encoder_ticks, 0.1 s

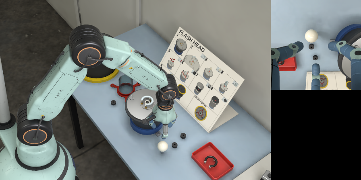R joints 23 22 109 5 43 -86, 412 -176 161, -1 1 -100, 49 87 0, 56, tips 0 -36 147, 31 18 147, -31 18 147. Torso joints 271. Base. Camera -181 -851 1408, 37 55 -75, 83 -56 0
2305,2296,3284,2102,2534,1065,56,0,-36,147,31,18,147,-31,18,147,271,0,0,2048

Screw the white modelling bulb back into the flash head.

2319,2344,3292,2104,2477,1047,56,0,-36,147,31,18,147,-31,18,147,271,0,0,2048
